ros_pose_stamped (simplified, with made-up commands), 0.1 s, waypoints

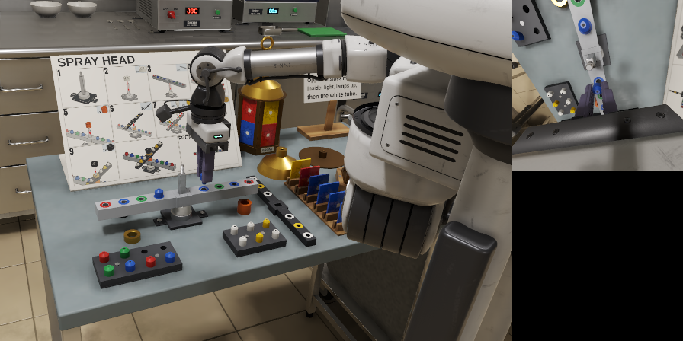R 694 -133 102, -1 1 -100, 93 -37 -1, 15. Base. Camera 45 507 590, 56 -69 -46, -75 -66 9
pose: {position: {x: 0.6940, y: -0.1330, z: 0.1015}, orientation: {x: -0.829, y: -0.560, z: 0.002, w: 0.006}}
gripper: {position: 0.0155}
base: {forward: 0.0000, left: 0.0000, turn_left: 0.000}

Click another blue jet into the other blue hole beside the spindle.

pose: {position: {x: 0.6959, y: -0.1337, z: 0.0952}, orientation: {x: -0.827, y: -0.562, z: -0.002, w: 0.003}}
gripper: {position: 0.0005}
base: {forward: 0.0003, left: 0.0000, turn_left: 0.000}
